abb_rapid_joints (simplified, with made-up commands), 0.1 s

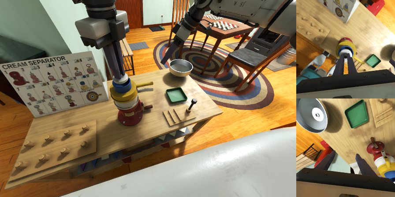R joints 109 45 -105 72 -64 70 -30, 615 -250 235, 25 34 -90, -80 60 1, 85. L joints 118 9 -98 78 -62 93 -64, 455 3 295, 0 0 -100, 75 -66 0, 13. Torso joints 268. Base. Head -15 52. Camera 143 -20 520, 60 -16 -78, -26 -96 0
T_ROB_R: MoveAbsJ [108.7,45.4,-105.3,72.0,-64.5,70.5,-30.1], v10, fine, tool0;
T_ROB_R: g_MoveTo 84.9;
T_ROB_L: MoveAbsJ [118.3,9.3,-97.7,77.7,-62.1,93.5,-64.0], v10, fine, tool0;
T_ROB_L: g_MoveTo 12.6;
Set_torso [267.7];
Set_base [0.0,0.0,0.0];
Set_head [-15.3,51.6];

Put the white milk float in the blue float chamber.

T_ROB_R: MoveAbsJ [108.6,47.8,-106.6,73.7,-67.5,65.8,-22.2], v200, fine, tool0;
T_ROB_L: MoveAbsJ [118.3,9.3,-97.7,77.7,-62.1,93.5,-64.1], v10, fine, tool0;
T_ROB_L: g_MoveTo 2.8;
